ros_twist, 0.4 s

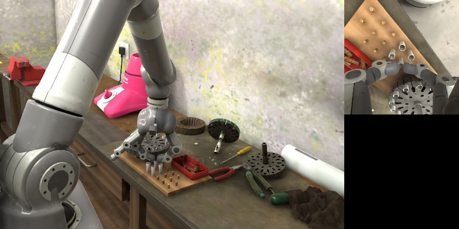R 435 331 46, 0 0 -100, -84 55 0, 5, tips 0 -16 158, 30 124 158, 0 12 160, -30 120 161. Camera -4 -672 611, 41 84 -35, 91 -42 5

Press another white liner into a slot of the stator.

twist: {linear: {x: -0.027, y: 0.060, z: 0.129}, angular: {x: 0.00, y: 0.00, z: 0.15}}
gripper: {position: 0.000}
thumb: {thumb_x: 0.000, thumb_y: 0.004, thumb_z: 0.001}
index: {index_x: 0.000, index_y: -0.025, index_z: 0.018}
middle: {middle_x: 0.000, middle_y: -0.007, middle_z: -0.001}
ring: {ring_x: 0.000, ring_y: -0.024, ring_z: 0.019}
